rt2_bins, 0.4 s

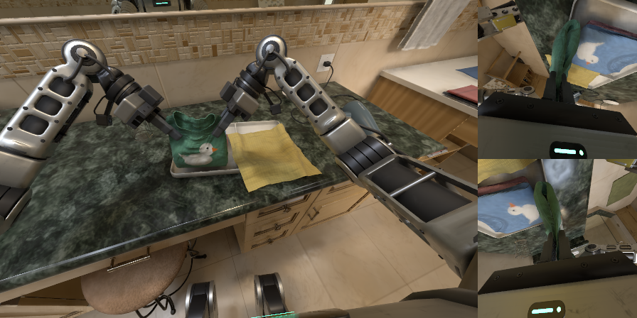R 464 13 165, -20 64 -74, -98 -10 18, 8. L 462 114 165, -18 -64 -75, 98 -8 -18, 7. Base. Head -6 48. Camera 119 -8 433, 67 -7 -74, -10 -99 0

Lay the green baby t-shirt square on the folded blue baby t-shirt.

0 129 128 122 128 134 128 238 130 128 123 126 134 127 241 128 128 128 128 128
